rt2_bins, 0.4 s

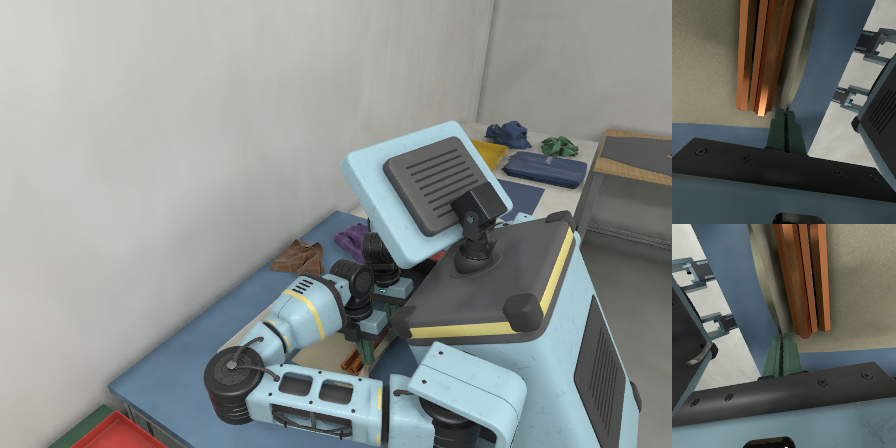R 306 -63 60, -23 1 -97, 97 0 -23, 2. L 305 71 60, -22 1 -98, -98 0 22, 2. Base. Camera -28 707 821, 47 -72 -50, -84 -54 -1

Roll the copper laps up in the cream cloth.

0 141 128 128 128 151 128 245 141 128 128 127 150 128 245 128 128 128
